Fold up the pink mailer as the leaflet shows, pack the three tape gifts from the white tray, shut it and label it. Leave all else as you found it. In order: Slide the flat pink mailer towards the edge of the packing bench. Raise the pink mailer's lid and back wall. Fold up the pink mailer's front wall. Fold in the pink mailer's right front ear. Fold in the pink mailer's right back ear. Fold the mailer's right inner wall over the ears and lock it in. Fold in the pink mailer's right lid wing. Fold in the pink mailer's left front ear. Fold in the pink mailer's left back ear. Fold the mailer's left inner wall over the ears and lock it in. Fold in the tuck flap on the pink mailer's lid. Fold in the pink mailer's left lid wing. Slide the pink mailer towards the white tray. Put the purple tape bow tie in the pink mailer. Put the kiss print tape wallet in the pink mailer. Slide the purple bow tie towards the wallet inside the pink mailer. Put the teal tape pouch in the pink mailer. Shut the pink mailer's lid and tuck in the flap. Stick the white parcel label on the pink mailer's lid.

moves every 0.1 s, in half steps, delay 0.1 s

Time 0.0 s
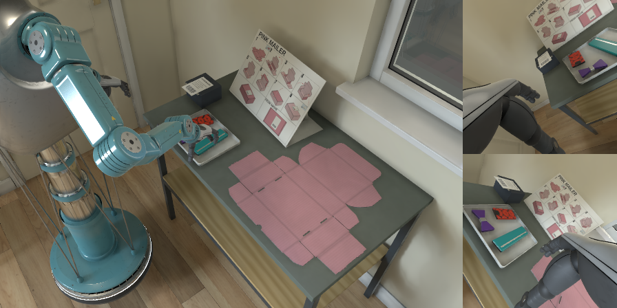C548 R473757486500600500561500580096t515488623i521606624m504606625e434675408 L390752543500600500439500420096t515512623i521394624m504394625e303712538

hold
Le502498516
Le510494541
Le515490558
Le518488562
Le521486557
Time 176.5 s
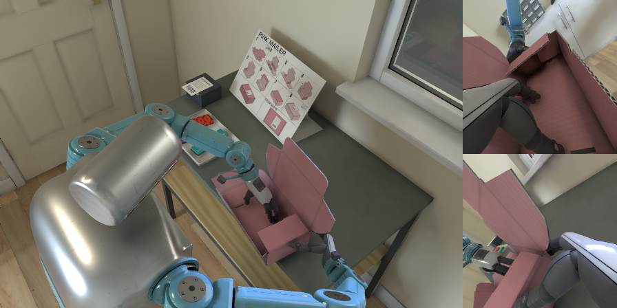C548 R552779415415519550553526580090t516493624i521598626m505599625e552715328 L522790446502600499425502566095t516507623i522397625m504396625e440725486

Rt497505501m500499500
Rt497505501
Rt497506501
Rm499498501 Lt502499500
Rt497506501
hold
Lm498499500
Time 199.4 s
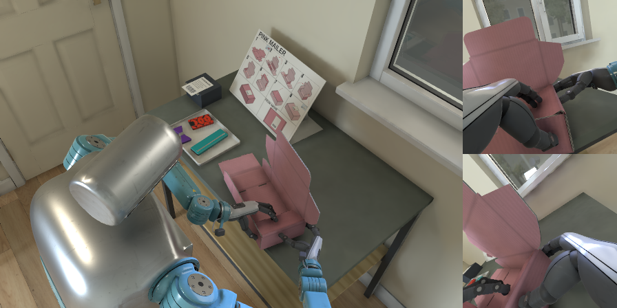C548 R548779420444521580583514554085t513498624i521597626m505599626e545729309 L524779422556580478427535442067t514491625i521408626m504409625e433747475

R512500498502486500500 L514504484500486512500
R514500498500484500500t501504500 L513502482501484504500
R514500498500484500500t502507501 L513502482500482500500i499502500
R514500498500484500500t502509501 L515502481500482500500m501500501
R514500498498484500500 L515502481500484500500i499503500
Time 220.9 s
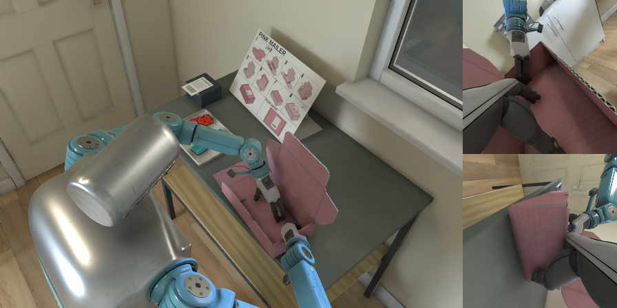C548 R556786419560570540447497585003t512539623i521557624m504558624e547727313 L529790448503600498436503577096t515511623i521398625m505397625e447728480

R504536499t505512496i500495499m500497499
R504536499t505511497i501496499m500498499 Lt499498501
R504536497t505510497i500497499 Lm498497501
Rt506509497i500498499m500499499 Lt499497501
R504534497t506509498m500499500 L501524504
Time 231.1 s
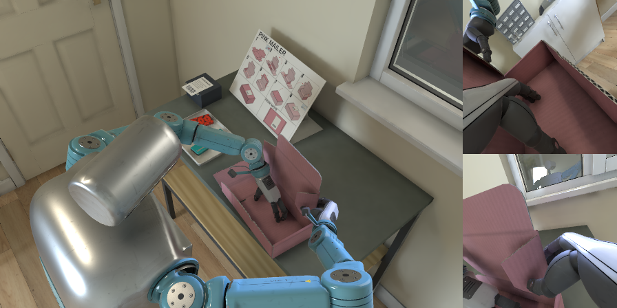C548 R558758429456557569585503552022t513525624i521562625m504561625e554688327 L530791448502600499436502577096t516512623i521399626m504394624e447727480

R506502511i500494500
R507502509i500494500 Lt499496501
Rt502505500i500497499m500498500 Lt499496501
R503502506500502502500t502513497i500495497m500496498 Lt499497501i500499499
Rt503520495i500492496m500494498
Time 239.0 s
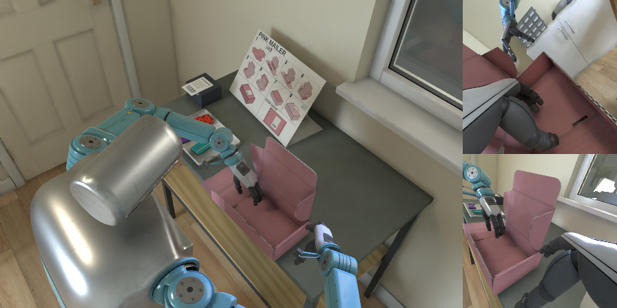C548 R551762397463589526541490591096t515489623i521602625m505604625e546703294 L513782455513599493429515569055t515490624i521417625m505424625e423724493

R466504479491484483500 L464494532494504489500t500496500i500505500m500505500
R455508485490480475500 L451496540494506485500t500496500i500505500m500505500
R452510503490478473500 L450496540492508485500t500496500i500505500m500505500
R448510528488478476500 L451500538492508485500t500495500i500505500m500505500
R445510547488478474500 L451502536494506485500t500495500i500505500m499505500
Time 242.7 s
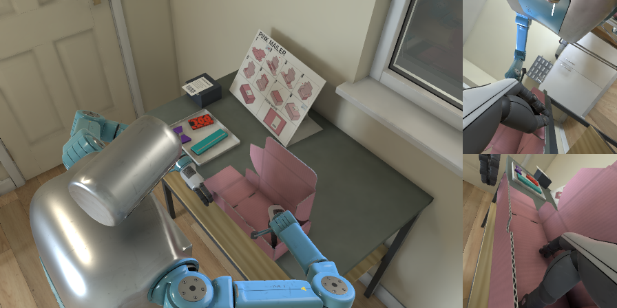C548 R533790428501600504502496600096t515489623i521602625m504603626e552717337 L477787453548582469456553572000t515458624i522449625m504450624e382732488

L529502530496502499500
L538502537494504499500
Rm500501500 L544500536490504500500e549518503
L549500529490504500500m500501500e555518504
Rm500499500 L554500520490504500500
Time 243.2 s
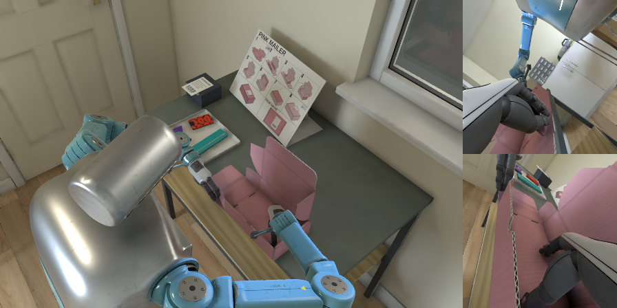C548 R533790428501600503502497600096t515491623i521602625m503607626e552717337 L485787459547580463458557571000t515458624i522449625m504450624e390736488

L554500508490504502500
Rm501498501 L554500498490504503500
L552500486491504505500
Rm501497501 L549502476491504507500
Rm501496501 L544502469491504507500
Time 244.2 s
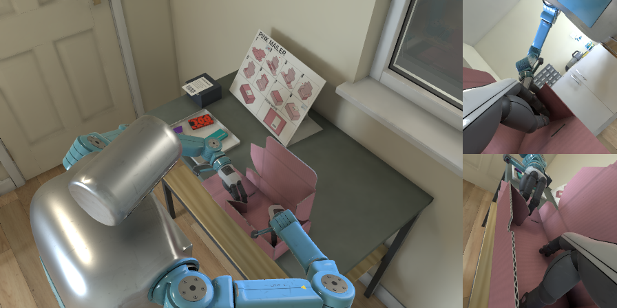C548 R533790428501600502502498600096t516490623i521602625m504607625e552716338 L506786449535575444458566562000t515459624i522449625m504451625e416743484

Rt499505501 L498504474495504505500
Rm500493502
Rm501492502
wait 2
Rt499506501
Rm501492501
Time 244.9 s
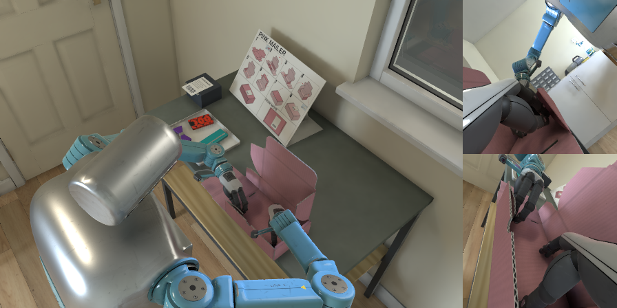C548 R533790428501600503502497600096t515489622i521602625m504605625e552717338 L506787443531574440458567561000t515459624i522449625m504451625e417746482

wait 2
Rm501491502
hold
Rm501490502 L501500506
L502500526505496495500
L500498551511492492500
Rm501489501 L486500567515490492500
L471498577515490494500
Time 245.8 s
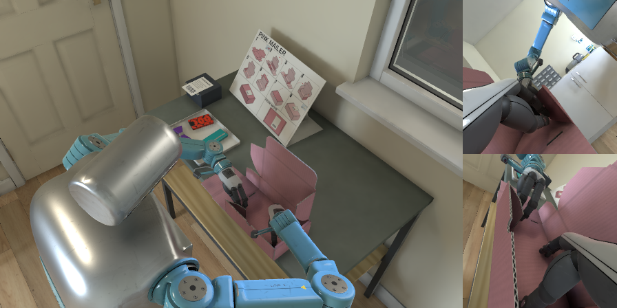C548 R533790428501600503502497600096t515489622i521602625m504605625e552717338 L506786448535575444458566562000t515459624i522449625m504451625e416745483

Rt498506501 L465496586509486505500
Rm501489502 L468492594503482518500e468464527
L480490596500478526500e486460528
L493490596499478531500e503462522
Rm501491502 L504490590498478529500
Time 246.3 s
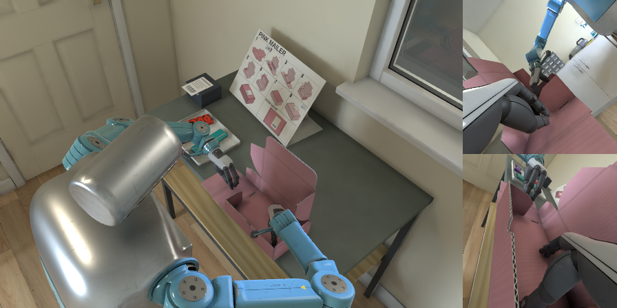C548 R533790428501600503502497600096t515489622i521602625m504603625e552717338 L498785472536582455444557560000t515459624i522449625m504451625e407738489

L517492582498480529500
L537496571498480527500
L556500560500482524500
Rm501492502 L559502543501486520500
L554502524500488514500
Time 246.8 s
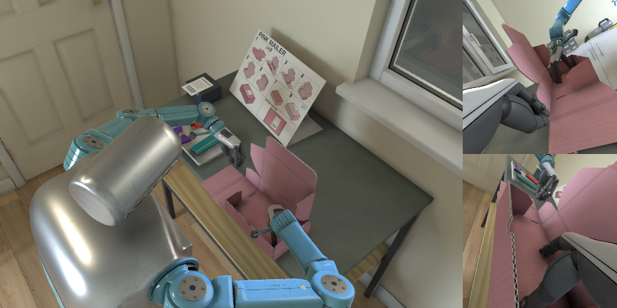C548 R533790428501600503502497600096t515489622i521602625m504603625e552717338 L504783493522588459421541546000t515459624i522449625m504451625e419732491

L546504495501492508500
L540504472
L536502460
Rm501493501 L531502463e508500499
L519502477
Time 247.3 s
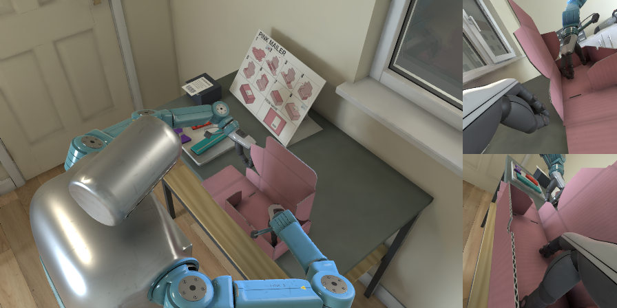C548 R533790428501600503502497600096t515490622i521602625m504603626e552717338 L516784490518590460416535542000t515459624i522449625m504451625e430731488

L507502491
L502502500
hold
Rt499505501m501494502
hold
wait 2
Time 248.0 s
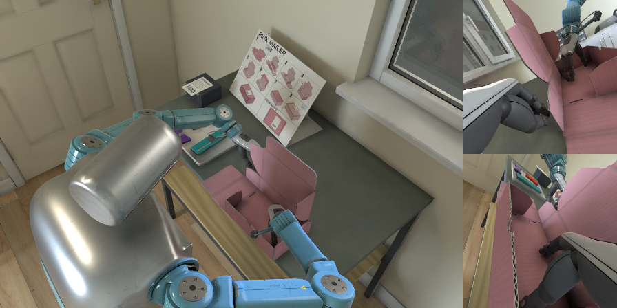C548 R533790428501600503502497600096t515490623i521602625m504603625e552717338 L518784487519590460416536542000t515459624i522449625m504451625e431731488

Rm500494501
hold
hold
Rm501495501
hold
hold
hold
hold
hold
hold
Rm500495502
hold
Rt500505501m500496502
hold
Rm501496501
hold
hold
hold
hold
hold
hold
Rm500497501
hold
hold
hold
hold
hold
hold
Rm501497501
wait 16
Rm500498502
L495502497498500500500
L482502489498498498500
Rt500504501 L471504482495498493500
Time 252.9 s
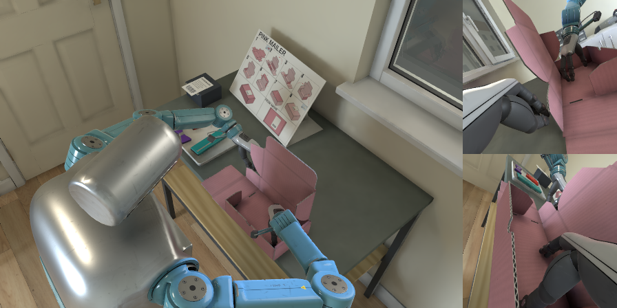C548 R533790428501600503502497600096t515490623i521602625m504604625e552717338 L518784487519590460416536542000t515459624i522449625m504451625e430731488

L468506479494498487500
L472506474495496483500
Rm500498501 L473506470497496482500
L478508465499498482500
L486508460503498483500
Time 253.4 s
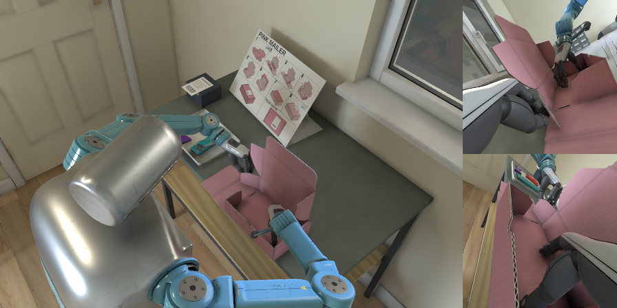C548 R533790428501600503502497600096t515490623i521602625m504603626e552717337 L511784481529586458420546538000t515459624i522449625m504451625e414736489

L491508457505496483500e459514494
Rt501505501 L497508456505496483500e467514493
Rm501499501 L505508455505496483500
Rm501499501 L513506455505498483500
Rm501499500 L520506457507498483500
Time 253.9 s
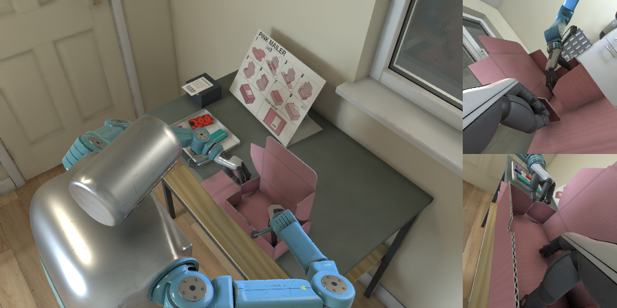C548 R533790428501600503502497600096t515490623i521602625m504604626e552717337 L509786469545581463427557538000t515459624i522449625m504451625e405741487

L528506459512500484500
Rm500499500 L535504464514500488500
L542502469517500493500
L545502477518500497500
L547502487516500500500
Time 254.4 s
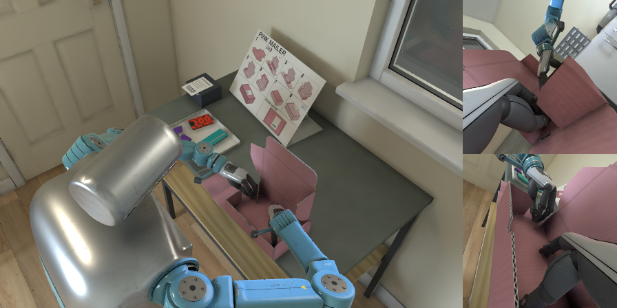C548 R533790428501600502502498600096t515491623i521602625m504604625e552716338 L515787459555579471434562543000t515459624i522449625m504451624e407746483

L538502494512500500500e537486506
L520500499
Rm500498502
L500502502
hold
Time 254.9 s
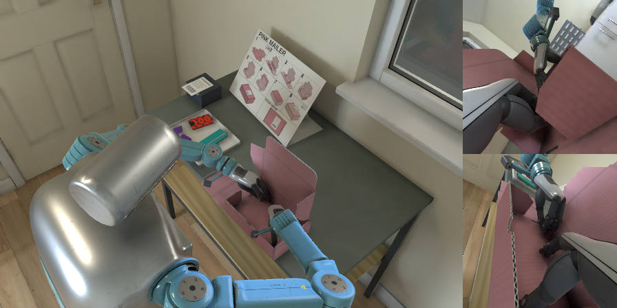C548 R533790428501600502502498600096t515491623i521602625m504604625e552716338 L524787457555581480435557550000t515459624i522449625m504451625e414744484

hold
hold
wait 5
L489502506496500501500
L465502509486500500500
Rm500498501 L447500522480500503500
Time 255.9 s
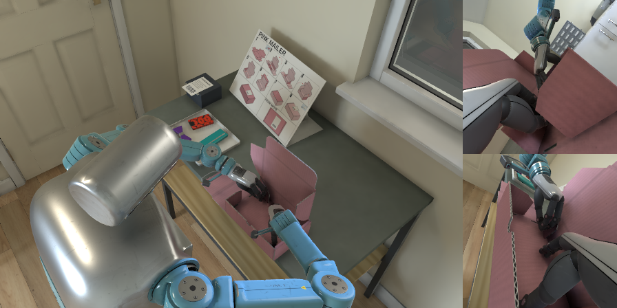C548 R533790428501600503502497600096t515491623i521602625m504604625e552717338 L522787458555580478435558548000t515459624i522449625m504451625e413744484

L441500539477500508500
L447498549487498508500
L455498547505498505500e462472518
L456494545521500503500
L454494542529500502500
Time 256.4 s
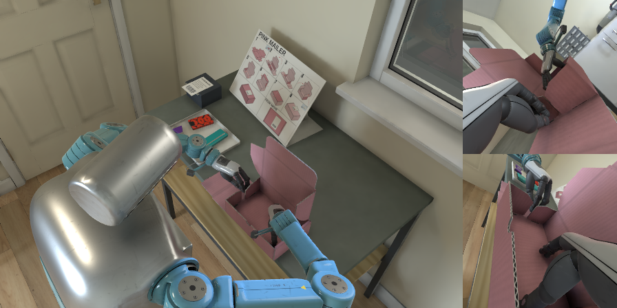C548 R533790428501600503502497600096t515491623i521602625m504604625e552717338 L508786466552580471431560542000t515459624i522449625m504451625e401742486

L444496531533500501500
L434500516535500501500
L426502507535498501500
L424504504536498500500
L423502502536500500500
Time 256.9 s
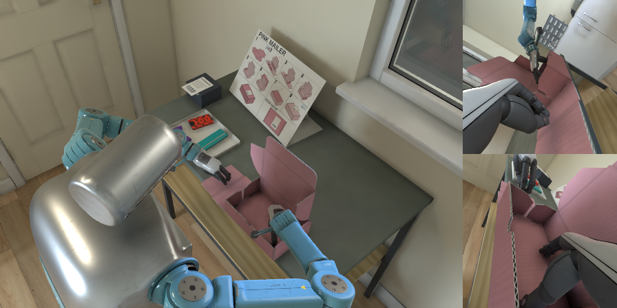C548 R533790428501600503502497600096t515491623i521602625m504604625e552716338 L490785474552586500430542558000t515459624i522449625m504451625e385730490

L423502502536500500500
L436502502530500499500
L460502500518500499500
L476504500512500500500
L480504501510500502500
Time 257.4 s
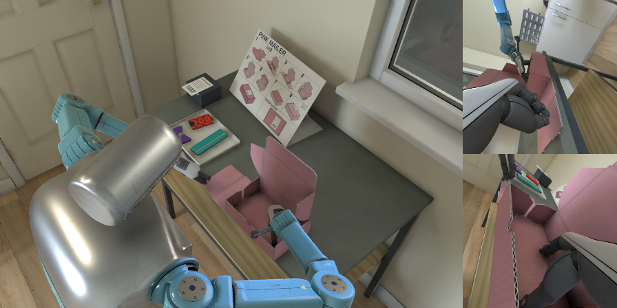C548 R533790428501600503502497600096t515491623i521602625m504604625e552716338 L474785475552582522430526567000t515459624i522449625m504451625e372716490

L480502499510500500500
L481502497510500500500
Re498508502 L481504497510500500500e477500485
L481506495512500502500e471518482
Rm501499500 L479504497514498502500e466518479
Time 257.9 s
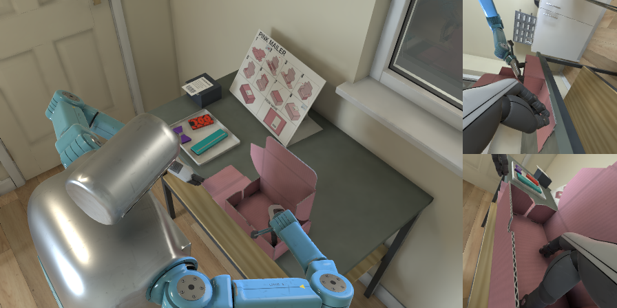C548 R533790428501600503502497600096t515491623i521602625m504604625e551716338 L468787474552580528431520570000t515459624i522449625m504451625e369713489

L480498499518498499500
L479506495516498500500
L479510495516498500500
L477512493518500499500
Rt500504500m500498501 L481512493514500500500
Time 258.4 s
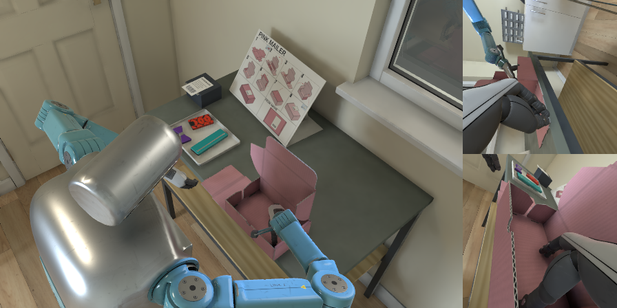C548 R533790428501600502502498600096t516491623i521602625m505604625e552716338 L462787473552575541430510571000t515459624i522449625m504451625e361717483

L491506497
hold
Rt500504501m500498502 L500502502500500502500
hold
hold
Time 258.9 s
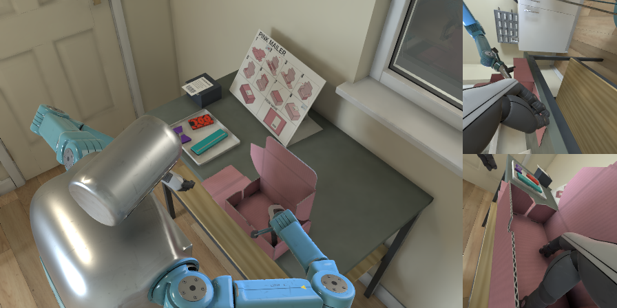C548 R533790428501600503502497600096t515490622i521602625m504604625e552716338 L460788473552573544430506571000t515459624i522449625m504451625e358719479

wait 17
Rm500498501
hold
hold
hold
hold
hold
hold
hold
hold
hold
Rt501504501
hold
Rm501499500
hold
hold
hold
hold
Rm500498501
Rm500498502
hold
hold
hold
hold
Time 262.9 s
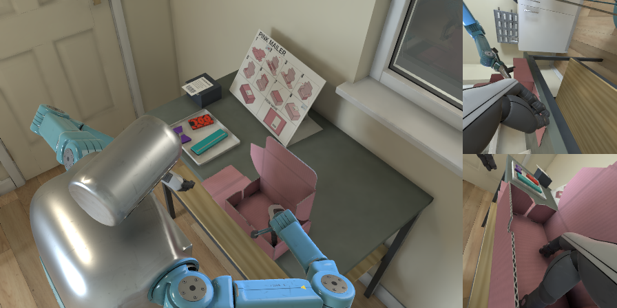C548 R533790428501600503502497600096t515491623i521602625m504604625e552717338 L460788473552573544430506571000t515459624i522449625m504451625e358719480

hold
Rt500504500
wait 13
Rm500497501
hold
Rt501504501
hold
hold
hold
hold
L499512504512502496500m500499500
R499518494 L497526507521506493500t500506500i500494501m500492501
L501534506527508490500t500519501i500482501m500483501
R501516496 L507534505527508490500t501522501i500474500m500473501
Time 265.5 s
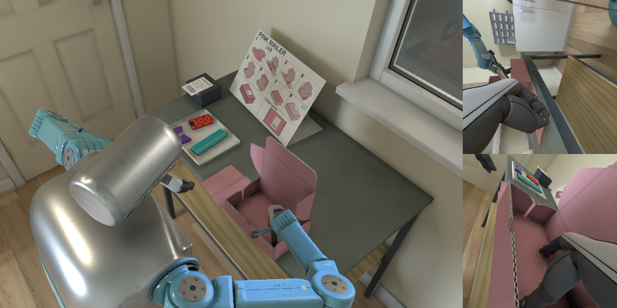C548 R533790428501600503502497600096t515491622i521602625m504604625e552717338 L460791473555568549432502573000t515459624i522448625m504449625e356722477

L511534504527508490500t501522501i499481500m500481500
R499514496 L513532506525506490500i499486499m500486499
R499514496 L520524511517504493500t500507499
L527514518512504496500m500496500
L529506520i500499500
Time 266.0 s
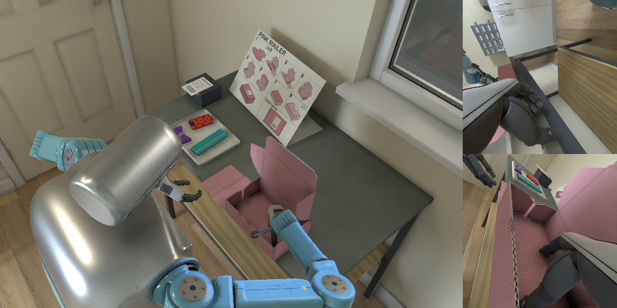C548 R533790428501600503502497600096t515491623i521602625m504605625e552717337 L463798475563551558436491576048t515485625i521422625m504422625e356735468

Rm500496501 L525500518
L516494514
L507486507
Rt502503501 L505476503
L505468503
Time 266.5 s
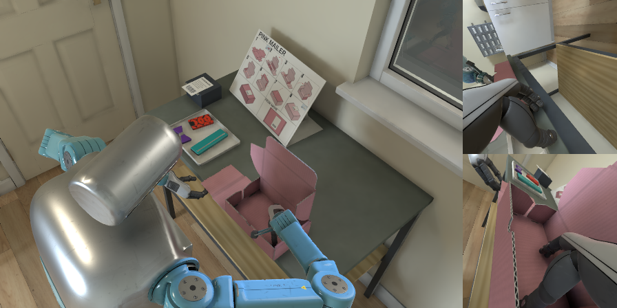C548 R533790428501600503502497600096t515491623i521602625m504604625e552716337 L468797479564549559437490577050t515486624i521421625m505421625e360736472

L507462507496506501500
L509460509492512499500m499500500
L509460509488516500500
L509462507488516500500
Rm501496501 L510466502488512502500m499501500
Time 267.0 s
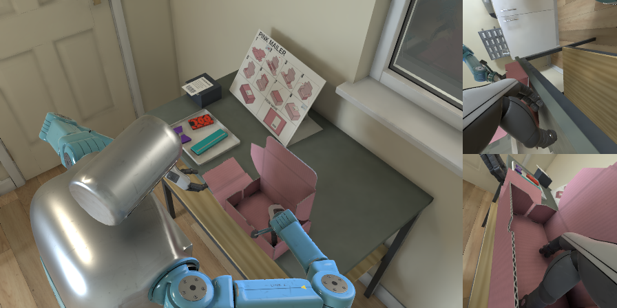C548 R533790428501600503502497600096t516491623i521602625m504604625e552716338 L470788480569552551443494582050t515486624i521421625m505420625e362725481

L514470496488508502500
L515472492488508502500
L517474489488508502500m499500500
Rt501503500 L517474489490506502500
L517474489490506502500
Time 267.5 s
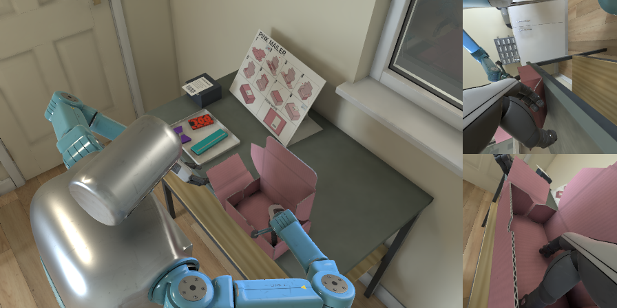C548 R533790428501600503502497600096t516491623i521602625m504604625e552716338 L473780478572558539451502587050t515486624i521421625m504421625e368713489

L517474489488506500500
Rm500495501 L520474487486508502500e514488510
L527472478484510504500
L536470470481510507500
L541470465477508508500m500499500
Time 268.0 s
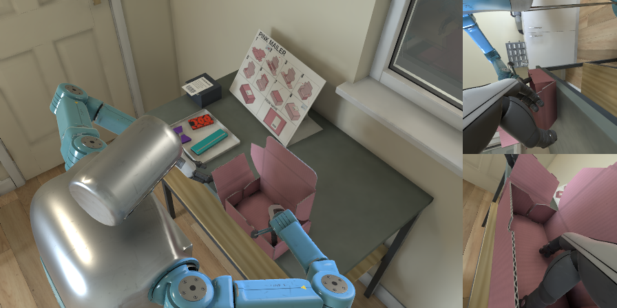C548 R533790428501600502502498600096t516492622i521602625m504604625e552717338 L478773473573563527457511590050t515486624i521421625m504421625e373708492

L545476465477506510500
L545480465480504513500
Rm501495501 L545486465482502517500
L545490467483498519500
L546494471485494521500
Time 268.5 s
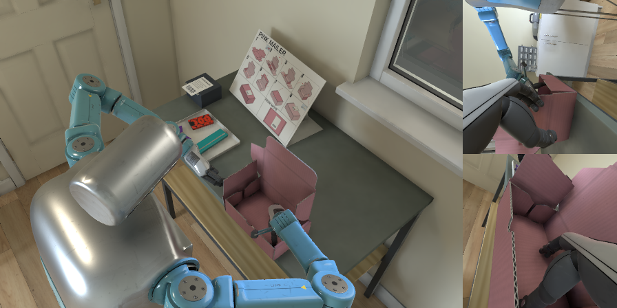C548 R533790428501600502502498600096t516492622i521602625m504604625e552717338 L489767463567573511460523589050t515486624i521421625m504421625e388703498

L547500477489490520500
Rm500494501 L548506483493488519500m500498500
L546510485495488519500
L547514487497488519500m500499500
L547520489499488518500i500493500m500501500
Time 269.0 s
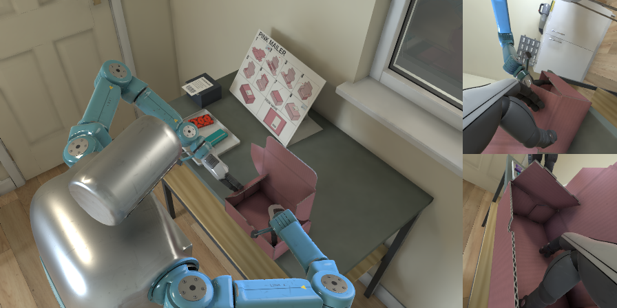C548 R533790428501600502502498600096t516492622i521602625m504604625e552717338 L500768457552585508449523583048t515486624i521426625m504420625e410692499

L543528491503490518500i500492500
L538534496507492517500i501493500
Rm501494502 L532536499509494519500i501495501
L527534502509496517500
L520530501508498513500
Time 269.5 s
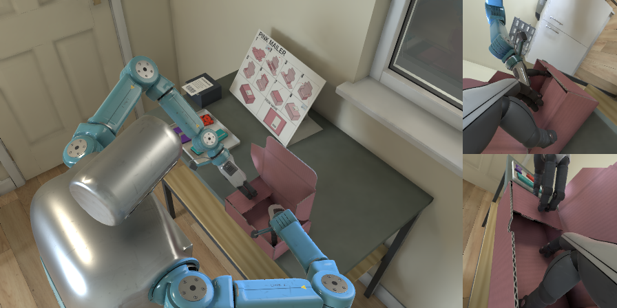C548 R533790428501600502502498600096t516492622i521602625m504604625e552717338 L510775456536592514439511579051t515486624i521418625m504421625e433685493

L512520502505500507500i500501500
L504508501i500503500
Lt500498500i499500500
Lt500494500i499503500m500502500
Lt500493500i500504500
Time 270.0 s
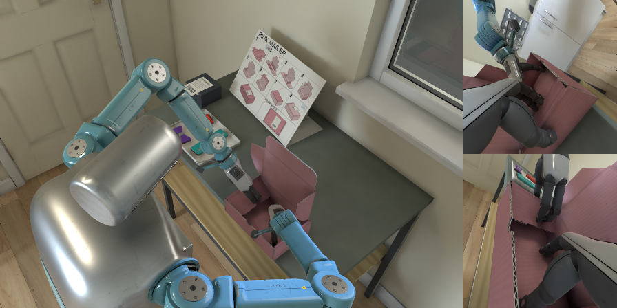C548 R533790428501600503502497600096t516492623i521602625m504604626e552717337 L512779456530594518438505579052t515485624i521416626m504421625e440683490

Rm500494501
Li500505500m500502500
hold
Lt500497500i500504500m500501500
Li500503500
Rm501494500 Lt500498500i500502500m500499500
hold
Lt500499500i500501500
hold
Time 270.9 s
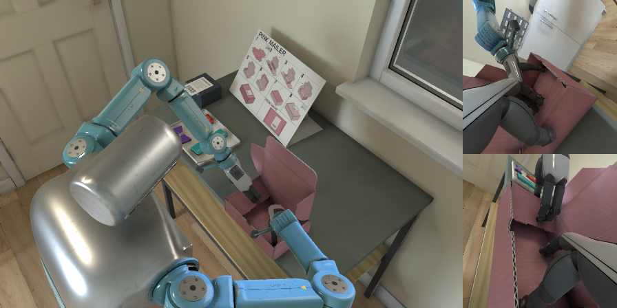C548 R533790428501600503502497600096t516492623i521602625m504604625e552716338 L512779456530594518438505578049t515484624i521417626m504423625e440683490

hold
Rm500495501 Lt500499500
hold
hold
Rm500496502 Lt500499500m500499500
Li501500500
hold
hold
Li500501500
hold
hold
Rm500497501
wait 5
L503510506502500500500
